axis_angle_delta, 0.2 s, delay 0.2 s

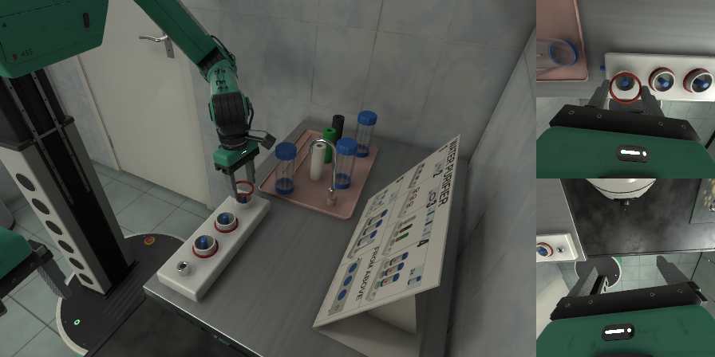R 465 -433 1065, 0 0 -100, 0 -100 0, 110. L 499 68 901, 11 -3 -99, -26 -97 0, 58. Base. Camera 798 -483 1429, -30 72 -63, 93 38 -1

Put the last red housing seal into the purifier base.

right position: 0.0 0.0 0.0; rotation: -0.85 0.52 0.00 0.1
left position: 0.1 0.0 -1.0; rotation: 0.76 -0.65 0.03 2.2; gripper: 5.0
base: 0.0 0.0 0.0
